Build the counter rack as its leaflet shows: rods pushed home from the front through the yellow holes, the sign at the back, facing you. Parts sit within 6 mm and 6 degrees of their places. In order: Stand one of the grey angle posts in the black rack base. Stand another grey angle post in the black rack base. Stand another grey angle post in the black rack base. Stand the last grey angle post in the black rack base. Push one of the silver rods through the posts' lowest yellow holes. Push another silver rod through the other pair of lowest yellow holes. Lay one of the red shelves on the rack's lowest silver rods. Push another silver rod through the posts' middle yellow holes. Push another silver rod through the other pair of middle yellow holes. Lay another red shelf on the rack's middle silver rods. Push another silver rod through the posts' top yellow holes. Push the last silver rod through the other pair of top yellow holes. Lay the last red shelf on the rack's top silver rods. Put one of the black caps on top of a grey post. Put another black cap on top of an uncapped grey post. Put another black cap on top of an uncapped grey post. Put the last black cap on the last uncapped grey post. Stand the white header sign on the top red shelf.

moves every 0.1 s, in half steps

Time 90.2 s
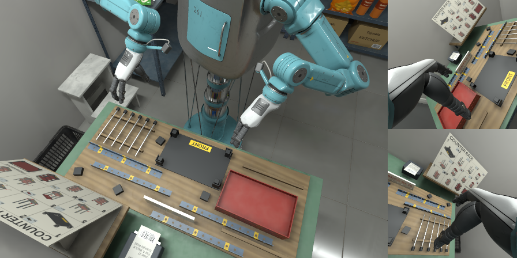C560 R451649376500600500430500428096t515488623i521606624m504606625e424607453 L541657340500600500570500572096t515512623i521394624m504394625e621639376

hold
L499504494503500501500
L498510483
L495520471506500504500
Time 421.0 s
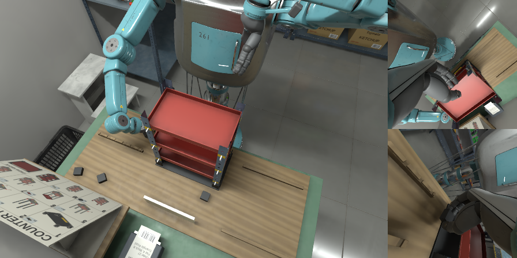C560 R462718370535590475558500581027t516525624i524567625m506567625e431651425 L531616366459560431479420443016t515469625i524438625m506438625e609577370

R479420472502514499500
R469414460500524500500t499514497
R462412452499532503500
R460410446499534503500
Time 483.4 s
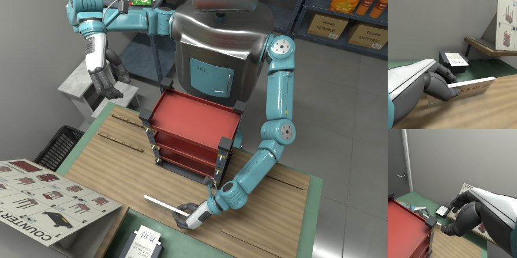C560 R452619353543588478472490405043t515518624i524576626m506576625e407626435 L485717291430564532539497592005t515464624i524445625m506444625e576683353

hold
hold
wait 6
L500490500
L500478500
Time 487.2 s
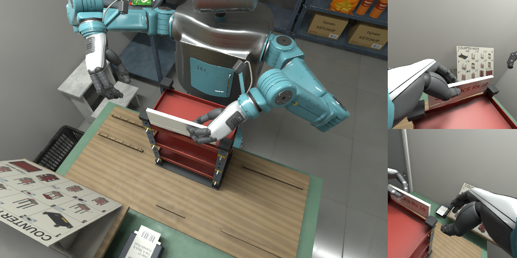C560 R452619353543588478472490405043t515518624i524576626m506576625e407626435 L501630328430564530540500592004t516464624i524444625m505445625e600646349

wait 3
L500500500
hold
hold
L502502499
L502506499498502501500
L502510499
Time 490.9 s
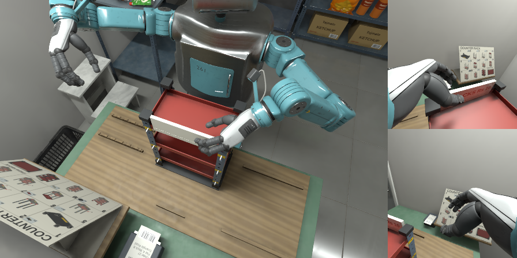C560 R431612358545579459458478412050t515515624i524579626m506580625e400632447 L510631324430564530542504591046t515484625i524422625m506422626e607648351

L562430476498490514500
L563422475498486519500
L556428478498486519500e533482517
L545440482497488517500
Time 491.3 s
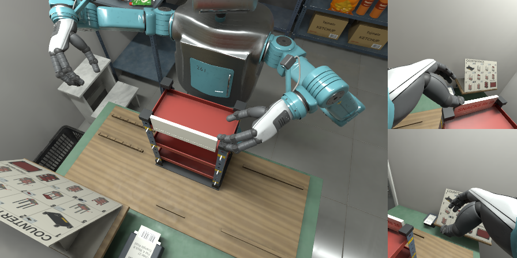C560 R431612358545580459458478412050t515515624i524579626m506580625e400632447 L522616318420556523533509594049t515485625i524421625m506421626e614645354

L530458489497492513500
L519476493499494507500
L507488496
hold
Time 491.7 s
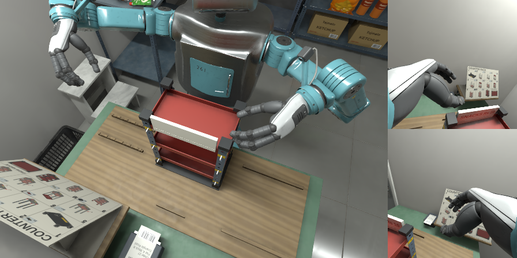C560 R431612358545580459458478412050t515515624i524579626m506580625e400631447 L526610317416551518528512595049t515485625i524421625m506421626e616644355

R500500500
hold
hold
hold
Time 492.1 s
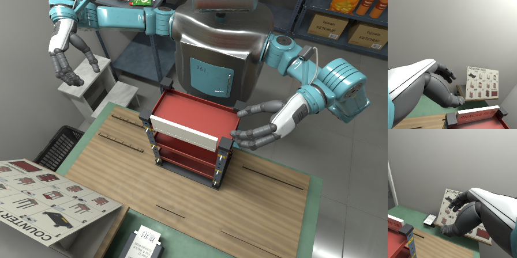C560 R431612358545580459458478412050t515515624i524579626m506580625e400631447 L526609317416551518528512595049t515485625i524421625m506421626e616643355

hold
hold
hold
hold
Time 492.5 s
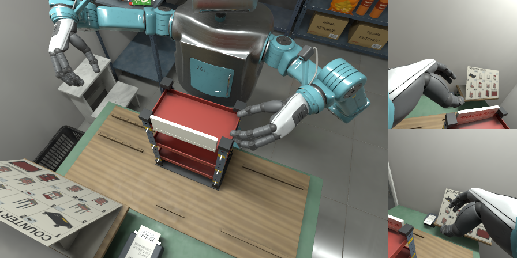C560 R431612358545580459458478412050t515515624i524579626m506580625e400631447 L526609317416551518528512595049t515485625i524421625m506421626e616643355

done
